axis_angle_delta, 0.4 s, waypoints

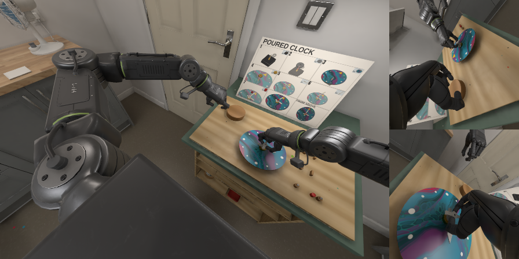R 476 -25 59, 5 8 -100, 38 92 9, 5, tips 15 26 90, 15 50 91, 6 37 54, -9 35 48, -18 35 44. L 493 204 121, 33 0 -95, -17 98 -6, 18, tips 14 -18 90, 14 -61 91, 5 -37 62, -8 -34 55, -18 -33 50. Base. Camera 113 44 503, 48 35 -80, 59 -81 0

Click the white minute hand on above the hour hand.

right position: -0.1 0.0 -0.5; gripper: 0.0; thumb: 0.0 0.3 -0.1; index: 0.1 -0.4 -0.2; middle: 0.0 0.0 0.0; ring: 0.0 -0.1 0.0; little: 0.0 0.0 0.0
left position: 0.0 0.0 0.0; gripper: 1.8; thumb: 0.0 0.0 0.0; index: 0.0 0.0 0.0; middle: 0.1 0.0 0.0; ring: 0.0 0.1 0.0; little: 0.1 0.0 0.0
base: 0.0 0.0 0.0
